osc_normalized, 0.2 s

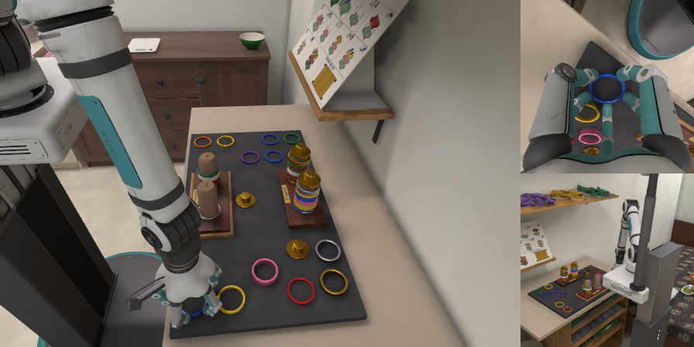R 382 -279 857, 0 0 -100, 32 95 0, 55, tips 0 -35 147, 35 -11 147, 21 29 147, -21 29 147, -34 -11 147. Base. Camera 473 -573 1464, 10 73 -67, 99 -11 3

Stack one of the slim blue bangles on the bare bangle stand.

[0.005, 0.035, 0.080, 0.002, 0.003, -0.007, 0.49, 0.000, 0.000, 0.000, 0.000, 0.000, 0.000, 0.000, 0.000, 0.000, 0.000, 0.000, 0.000, 0.000, 0.000, 0.000, 0.000, 0.000, 0.000]
